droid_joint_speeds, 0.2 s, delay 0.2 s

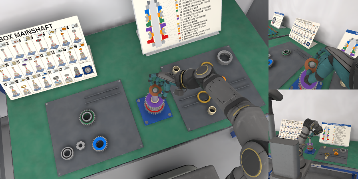R joints 65 21 51 111 44 45 -50, 480 20 189, -15 55 -82, 97 26 0, 28, tips 13 12 91, 14 66 92, 5 38 52. Torso joints 508. Base. Camera 151 165 983, 41 -9 -91, -31 -95 -5

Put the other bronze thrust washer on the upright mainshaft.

[-0.02, 0.03, -0.02, -0.02, -0.02, -0.01, 0.01, 0.85, 0.000, 0.000, 0.000, 0.000, 0.000, 0.000, 0.000, 0.000, 0.000, 0.000, 0.000, 0.000, 0.00]
